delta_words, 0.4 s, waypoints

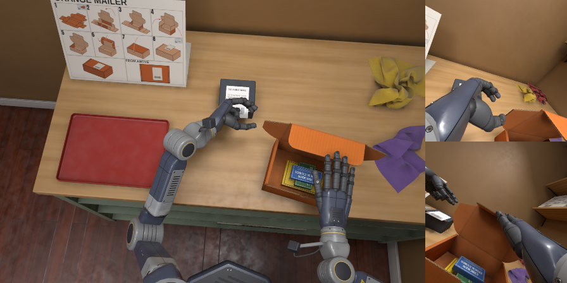R 301 922 215, 2 69 72, 14 -72 68, 29, tips 55 104 75, 26 142 99, 5 154 102, -18 145 97, -40 125 83. L 118 897 407, 92 39 -2, -2 -1 -100, 36, tips 15 -21 125, 24 -73 125, 6 -72 126, -10 -41 66, -22 -39 59. Base. Camera 1941, 0 94 35, 100 -1 0

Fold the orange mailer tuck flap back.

R right 38 up 22 near 31 tipnear 8 ccw 3 tipleft 12 open 1t499500500i500501498m500499500r500499501l500500500 L down 1 tipaway 0 close 1t500500500i500500500m500500500r500500500l500500500 B500500500
